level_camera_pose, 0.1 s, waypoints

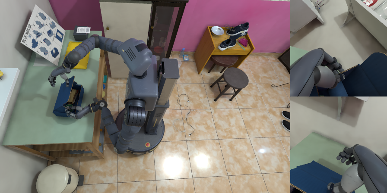R -457 942 566, -7 94 -34, -99 -9 -6, 64, tips 15 7 124, 21 86 126, 4 87 125, -13 87 121, -28 89 109. L -423 1054 447, -97 -5 26, 26 1 97, 0, tips 16 -39 124, 21 -52 124, 4 -53 125, -12 -51 121, -28 -51 109. Base. Camera 1184, 7 88 47, 100 -8 0
R386736391493594466401491494064t500500500i500500500m500500500r500500500l500500500 L394763362403495526526501597000t500500500i500500500m500500500r500500500l500500500 B500500500

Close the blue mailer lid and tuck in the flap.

R386735387493593465401490495064t499501500l500499500 L394764362403495526526500597000t503465481i498514494m501506498r500505498
